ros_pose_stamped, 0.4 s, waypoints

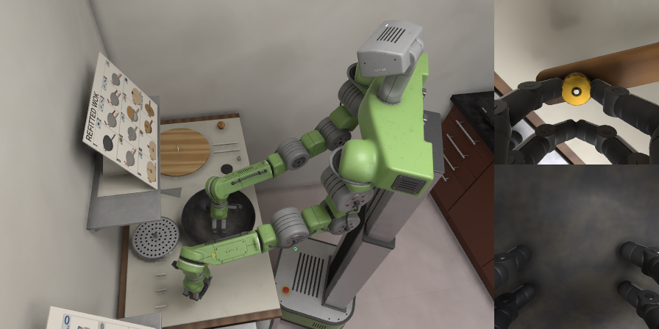R 492 150 31, 1 1 -100, -28 96 1, 70, tips 18 -43 146, 18 43 147, -18 43 146, -18 -43 146. L 456 458 100, 0 0 -100, -21 -98 0, 17, tips 18 16 146, 18 -17 146, -18 -5 142, -18 5 142. Base. Camera 200 825 1327, 16 -61 -78, -96 -29 2
right_pose: {position: {x: 0.4919, y: 0.1497, z: 0.0306}, orientation: {x: -0.141, y: 0.990, z: 0.005, w: 0.005}}
right_gripper: {position: 0.0698}
right_thumb: {thumb_x: 0.0183, thumb_y: -0.0431, thumb_z: 0.1459}
right_index: {index_x: 0.0184, index_y: 0.0427, index_z: 0.1468}
right_middle: {middle_x: -0.0184, middle_y: 0.0432, middle_z: 0.1465}
right_ring: {ring_x: -0.0184, ring_y: -0.0432, ring_z: 0.1465}
left_pose: {position: {x: 0.4560, y: 0.4583, z: 0.0999}, orientation: {x: 0.994, y: -0.106, z: 0.000, w: 0.002}}
left_gripper: {position: 0.0166}
left_thumb: {thumb_x: 0.0183, thumb_y: 0.0158, thumb_z: 0.1460}
left_index: {index_x: 0.0184, index_y: -0.0167, index_z: 0.1465}
left_middle: {middle_x: -0.0184, middle_y: -0.0051, middle_z: 0.1423}
left_ring: {ring_x: -0.0184, ring_y: 0.0047, ring_z: 0.1424}
base: {forward: 0.0000, left: 0.0000, turn_left: 0.000}

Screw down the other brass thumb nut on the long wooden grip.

right_pose: {position: {x: 0.4883, y: 0.1460, z: 0.0160}, orientation: {x: -0.141, y: 0.990, z: 0.002, w: 0.000}}
right_gripper: {position: 0.0550}
right_thumb: {thumb_x: 0.0183, thumb_y: -0.0430, thumb_z: 0.1469}
right_index: {index_x: 0.0184, index_y: 0.0371, index_z: 0.1483}
right_middle: {middle_x: -0.0184, middle_y: 0.0436, middle_z: 0.1465}
right_ring: {ring_x: -0.0184, ring_y: -0.0359, ring_z: 0.1470}
left_pose: {position: {x: 0.4574, y: 0.4606, z: 0.0989}, orientation: {x: 0.985, y: -0.172, z: 0.000, w: 0.002}}
left_gripper: {position: 0.0021}
left_thumb: {thumb_x: 0.0187, thumb_y: -0.0093, thumb_z: 0.1333}
left_index: {index_x: 0.0184, index_y: 0.0225, index_z: 0.1244}
left_middle: {middle_x: -0.0184, middle_y: 0.0199, middle_z: 0.1263}
left_ring: {ring_x: -0.0184, ring_y: -0.0200, ring_z: 0.1265}
base: {forward: 0.0000, left: -0.0001, turn_left: 0.000}
